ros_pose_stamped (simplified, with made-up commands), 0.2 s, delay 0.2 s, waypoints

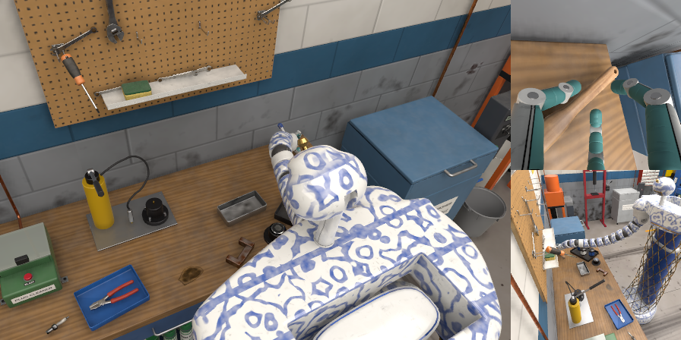R 964 -630 63, 39 -67 -64, -68 -68 29, 46, tips 0 -31 147, 27 15 147, -27 15 146. Camera -286 442 1487, 58 -40 -71, -50 -86 8
pose: {position: {x: 0.9638, y: -0.6301, z: 0.0627}, orientation: {x: 0.856, y: -0.291, z: 0.323, w: 0.279}}
gripper: {position: 0.0456}
thumb: {thumb_x: 0.0000, thumb_y: -0.0306, thumb_z: 0.1465}
index: {index_x: 0.0268, index_y: 0.0153, index_z: 0.1466}
middle: {middle_x: -0.0267, middle_y: 0.0154, middle_z: 0.1464}

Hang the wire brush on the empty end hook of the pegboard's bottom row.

pose: {position: {x: 0.9667, y: -0.6347, z: 0.0454}, orientation: {x: 0.855, y: -0.295, z: 0.310, w: 0.292}}
gripper: {position: 0.0451}
thumb: {thumb_x: 0.0000, thumb_y: -0.0304, thumb_z: 0.1465}
index: {index_x: 0.0264, index_y: 0.0155, index_z: 0.1471}
middle: {middle_x: -0.0264, middle_y: 0.0156, middle_z: 0.1469}
